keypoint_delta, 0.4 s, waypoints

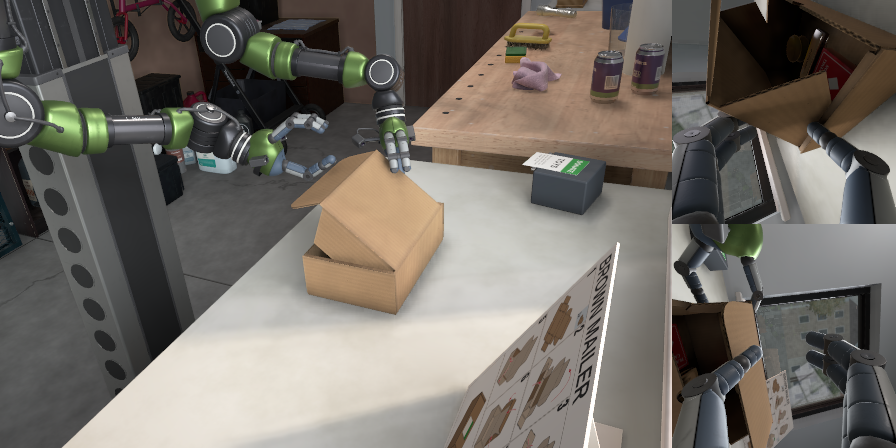R -56 397 1012, 95 -18 -24, -18 -98 5, 47, tips 0 -33 145, 12 32 147, -12 32 146. L 86 484 1020, 3 39 -92, 9 92 39, 55, tips 0 35 145, 12 -38 146, -12 -38 147. Base. Camera 607, -4 49 87, 100 8 0

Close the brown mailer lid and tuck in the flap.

R527554486500476500488479503t500501500i500500500m500500500 L495513499499534513495467485t500537496i500502501m500500500 B500500500
